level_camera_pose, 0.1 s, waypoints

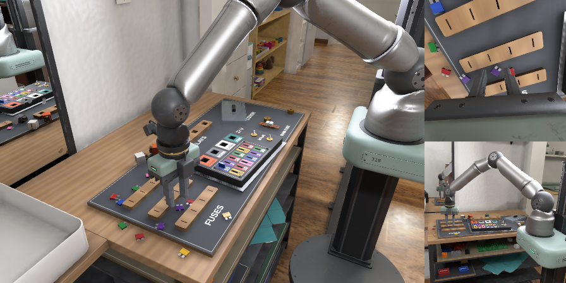R -80 477 585, 0 100 0, 67 0 74, 32. Base. Camera 521, 0 49 87, 100 0 0
R480619396500600500567500574032 B500500500

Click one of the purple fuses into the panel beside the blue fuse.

R480619396500600500537500593032
